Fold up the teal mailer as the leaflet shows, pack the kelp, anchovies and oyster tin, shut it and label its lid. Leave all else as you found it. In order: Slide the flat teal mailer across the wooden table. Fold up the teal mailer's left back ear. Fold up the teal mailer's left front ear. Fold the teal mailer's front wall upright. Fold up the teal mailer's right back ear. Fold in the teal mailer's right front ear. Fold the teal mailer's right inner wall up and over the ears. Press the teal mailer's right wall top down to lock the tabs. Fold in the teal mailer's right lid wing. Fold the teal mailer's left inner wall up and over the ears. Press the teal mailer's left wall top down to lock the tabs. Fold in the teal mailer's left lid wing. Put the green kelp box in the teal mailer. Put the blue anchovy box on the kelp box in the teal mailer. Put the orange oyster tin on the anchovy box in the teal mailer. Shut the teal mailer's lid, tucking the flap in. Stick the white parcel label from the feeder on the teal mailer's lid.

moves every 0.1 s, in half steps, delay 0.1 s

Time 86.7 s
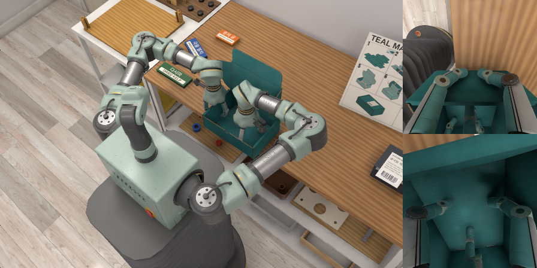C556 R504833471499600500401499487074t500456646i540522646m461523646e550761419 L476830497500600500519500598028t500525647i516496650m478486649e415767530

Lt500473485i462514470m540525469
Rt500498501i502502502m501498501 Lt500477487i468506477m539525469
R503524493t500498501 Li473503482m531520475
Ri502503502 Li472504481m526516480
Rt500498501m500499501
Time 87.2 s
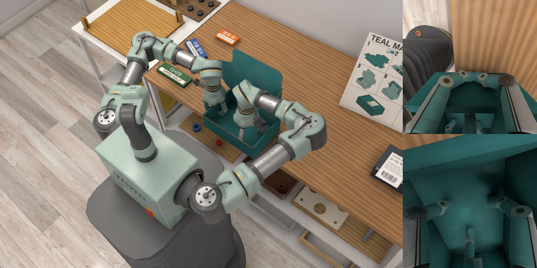C556 R504833471499600500401499487074t500456646i540522646m461522646e550760419 L476831497500600500518500598006t500515643i505505642m490494643e414768530

Rt500497501i501503502 Li471503480
Rm500499502 Lm526517478
R503520493 L505494495
R503512493t500496501m499499502 L505494497
R505506495i501503502m499500501 L506494501500504500500
R510506502 L509494506i471502480m527518477
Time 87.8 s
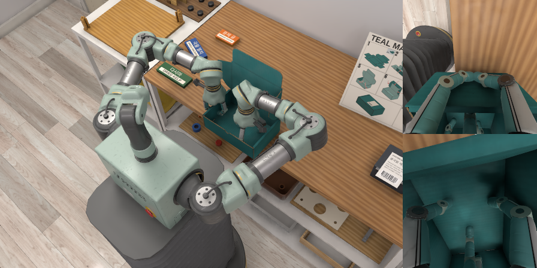C556 R504833471499600500401499487074t500455647i540523647m461522647e550760418 L476831497500600500518500598006t500515643i505505643m490494644e415768530

R516506511 L518494514
R526508523 L526494525i471502481
R534508535 L534494535
R539508542t500500499i501497500m500498500 L537496540m527519476
R539508542t500507498i491491498m508494498 L537496540
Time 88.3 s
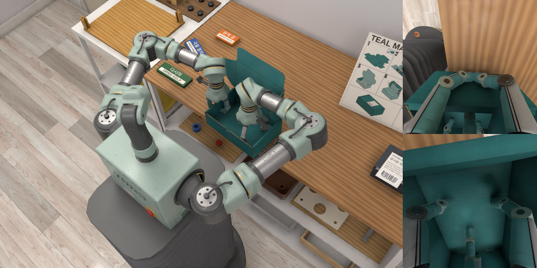C556 R508833473499600499401499488079t500453647i542529648m462523647e550760419 L479831501499600500520500598005t500514643i505505643m490493644e416767530

R534508535t500516497i480484495m517489495 L530496534i471502481
R526510523t500523495i469479491m526484491 L520500524i471501481m527520475
R514518513t500494501i502499500m491505501 L512508512
R501520504t500485503i513507503m483510504 L506512503
R498518500t500479504 Lm526521475
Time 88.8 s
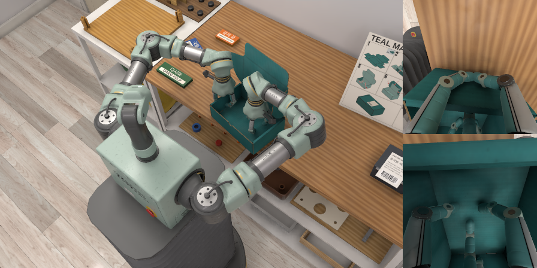C556 R514834480500600500401500488038t500470643i523513643m479512642e548760421 L485831507499600500520500598005t500513643i505505643m491493644e418766529

Rt500482503i514508503m486508503 Lt500483490i471500481m526522475
Rt500484502i513508503m487507503 L502512500500500500500
Rt500485502i514509503m487507503 Lm526522474
Rt500488501i514509502m487507502
Ri514509503m487506502 Li471499482m525522476
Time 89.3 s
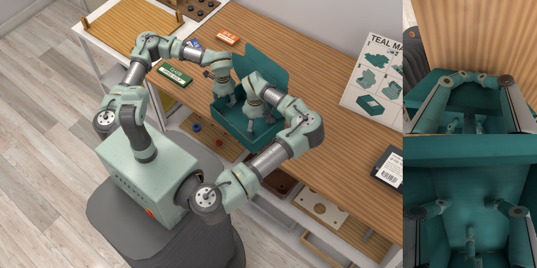C556 R513833480501600501401501487070t500452647i535519645m465521646e548760421 L485831507500600500520500598005t500513643i505505643m491493644e418767529

Rt500493500i513509502m488506501 L500508500500504500500t500490495i484504491m516513489
Rt500495500i513508502m489505501 L500506502500512502500t500499499i498500499m502501499
Rt500498500i512508502 L497502504500522502500t500501500i501499500m499500500
Rt500499500m492503502 L497498506500528502500t500502500i502498500m498499500
Ri511507502 L495496505500526500500t500503500i502498500m498500500
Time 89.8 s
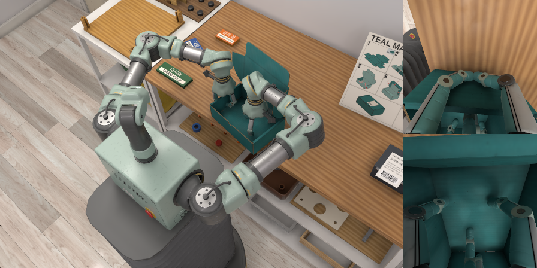C556 R513833481500600500401500488082t500449647i540523646m458525646e548760421 L485831508500600500525500597009t500515643i507505643m489491644e418767529

Rt500501500i510506502m495501502 Lt500507501i508494501m494498500
Rt500502500m496500502 Lt500507502i513488503m492498501
Rt500503500i507504502m498499501 Lt500504502i512487503m492498501
Rt500503500i506502502m499498501 Lt500502502i508490502
Rt500504500i504501502m500497501 Lt500501501m498499501
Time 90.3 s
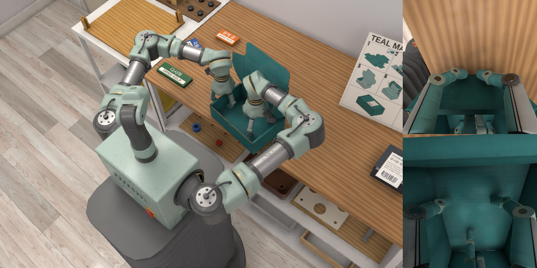C556 R513833481499600500401499488086t500450647i544527647m455526647e548760421 L484831508500600500535500594027t500523645i518494646m480488646e417766529

Ri502499502m501497501 Lt500501501
Rt500504499i501498502m502496501 Li501498500
Rt500505500i499497502m503495501
Rt500504499i498496501m504495500 L500498498
Ri496496501m505495500
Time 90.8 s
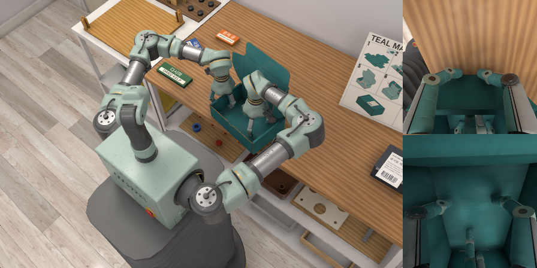C556 R513833481499600500401499487084t500455646i546527647m456525647e548760421 L484831508500600500535500594034t500525647i522487646m478487647e417766529

Ri495495501m506494500
Ri494494501m507494500
Ri493494501m508494500
Ri491493501m509494500
Rt500500501i490493501m510494500
Ri489492501m511494500 L502494498
Ri488492500m511494500 L502466498
Ri486491500m510495500 L502430498
Ri485490500 L504402499
